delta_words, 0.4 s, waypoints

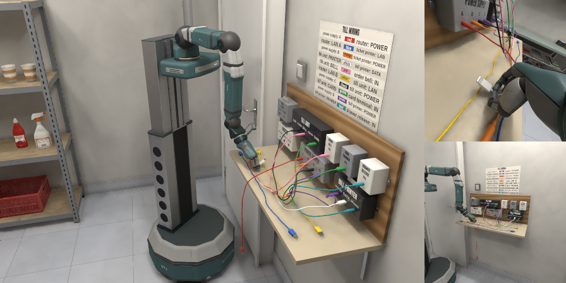R 181 781 1413, 36 93 6, 17 0 -99, 0, tips 17 38 106, 19 51 107, 7 44 66. Base. Camera 1664, -1 41 91, 100 3 0

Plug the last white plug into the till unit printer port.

R near 6 tipaway 1 cw 11 tipright 12t500503499i500498499m500500500
